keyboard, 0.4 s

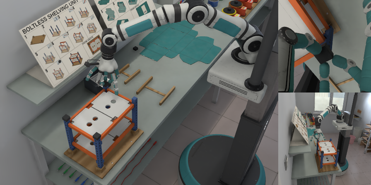R -158 1147 1243, -12 98 -17, 54 21 82, 26, tips 0 -22 132, 90 -29 145, 13 16 132, -13 17 132, -90 -29 145. Base. Camera 1417, 1 70 72, 100 -1 0

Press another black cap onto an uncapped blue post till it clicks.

> r8 z5 thumb 0 -4 0 middle 2 3 0 ring -2 3 0
